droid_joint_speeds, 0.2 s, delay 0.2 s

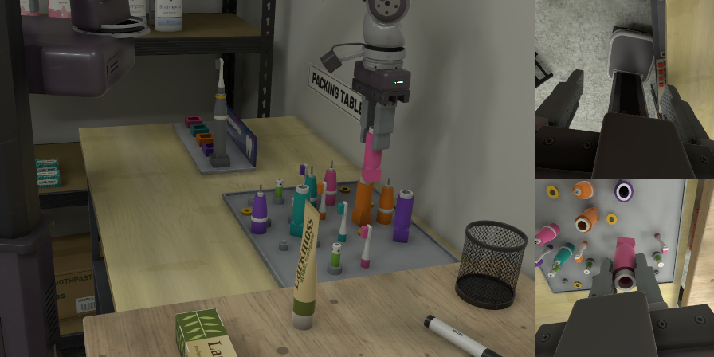R joints 101 43 18 80 0 39 -38, -31 -649 200, 0 -2 -100, -90 -44 1, 26. L joints -17 8 8 128 0 37 17, 333 103 327, 0 0 -100, 0 -100 0, 94. Torso joints 873. Base. Camera -1050 -503 549, 92 3 -39, 5 -100 5

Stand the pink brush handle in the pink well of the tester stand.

[-0.47, -0.39, 0.26, 0.55, -0.01, -0.41, 0.44, 1.00, 0.00, 0.00, 0.00, 0.00, 0.00, 0.00, 0.00, 0.00, 0.000, 0.000, 0.000, 0.00]
